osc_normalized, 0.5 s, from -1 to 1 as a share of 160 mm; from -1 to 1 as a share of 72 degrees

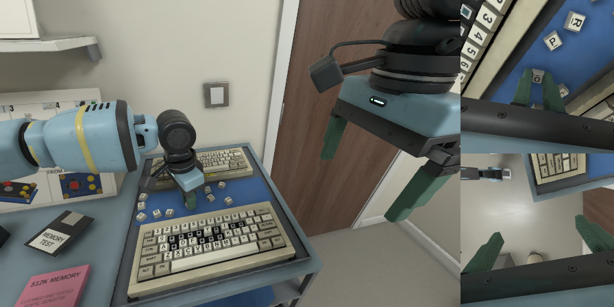R 389 -175 231, -1 0 -100, 97 22 0, 110. L 522 108 23, -1 0 -100, 78 63 -1, 17. Camera 199 0 401, 82 0 -57, 0 -100 0

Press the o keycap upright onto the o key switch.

[0.000, 0.000, 0.000, 0.000, 0.000, 0.000, -0.99, -0.026, -0.037, 0.163, 0.000, -0.003, 0.048, 0.82]
